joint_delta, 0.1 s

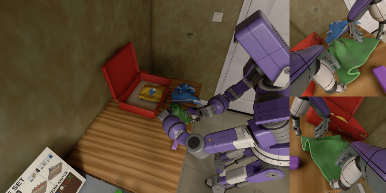R joints 30 28 -56 119 -19 -103 89, 366 -131 35, 8 -6 -99, 80 -59 10, 38, tips 15 20 124, 21 73 125, 4 73 125, -13 74 121. L joints 71 15 -73 64 90 -49 -56, 493 -66 36, 1 -11 -99, -6 99 -11, 38, tips 15 -20 125, 21 -73 125, 4 -73 125, -13 -74 122. Torso joints 484. Base. Camera 348 735 1009, 28 -68 -67, -94 -35 -3

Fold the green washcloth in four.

R495499495480495520512501t500500500i500500500m500500500r500500500 L489490504475504506475499t500500500i500500500m500500500r500500500
